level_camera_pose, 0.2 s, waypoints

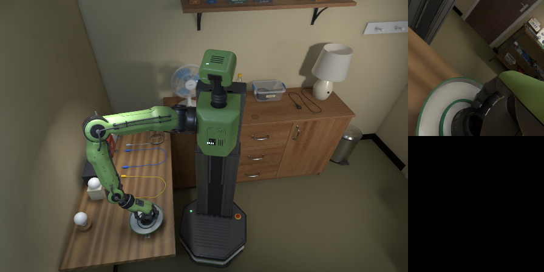R -274 1060 571, 0 99 -16, 99 3 15, 54, tips 15 11 124, 24 81 125, 6 81 125, -10 40 65. Base. Camera 1120, 0 68 73, 100 0 0
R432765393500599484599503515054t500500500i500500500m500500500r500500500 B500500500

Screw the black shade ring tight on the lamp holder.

R432765392497599484600502491039t500507500i500497500m500498500
